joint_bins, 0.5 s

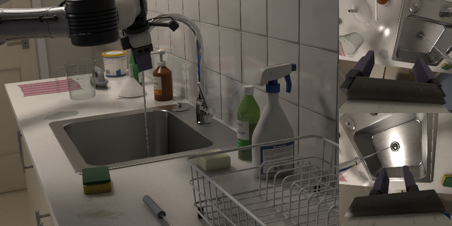R joints 93 51 -91 116 -91 71 -109, 498 -173 1158, 19 28 -94, -5 -96 -29, 37. L joints 110 40 -97 84 104 -97 44, 584 251 1276, 0 0 -100, 0 -100 0, 94. Torso joints 605. Base. Camera 62 -1651 1432, 31 91 -27, 94 -34 -6

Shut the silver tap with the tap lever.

86 100 133 73 95 56 118 0 128 128 128 128 128 128 128 255 129 128 128 128
